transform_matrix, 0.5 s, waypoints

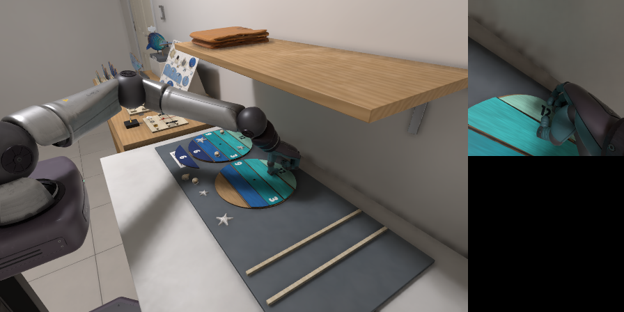R 682 -16 9, 1 0 -100, 100 -6 1, 13, tips 17 27 104, 18 66 106, 6 43 74, -10 40 66, -22 39 60. Base. Camera 224 -547 492, 41 75 -52, 86 -50 -4
matrix: 0.062 0.998 0.010 0.682 0.998 -0.062 0.003 -0.016 0.004 0.009 -1.000 0.009; gripper: 0.013; thumb: 0.017 0.027 0.104; index: 0.018 0.066 0.106; middle: 0.006 0.043 0.074; ring: -0.010 0.040 0.066; little: -0.022 0.039 0.060
base: 0.000 0.000 0.000

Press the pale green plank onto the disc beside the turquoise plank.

matrix: 0.060 0.998 0.001 0.679 0.998 -0.060 0.004 -0.015 0.004 0.001 -1.000 0.009; gripper: 0.017; thumb: 0.018 0.025 0.109; index: 0.017 0.069 0.110; middle: 0.006 0.044 0.074; ring: -0.011 0.040 0.066; little: -0.021 0.039 0.060
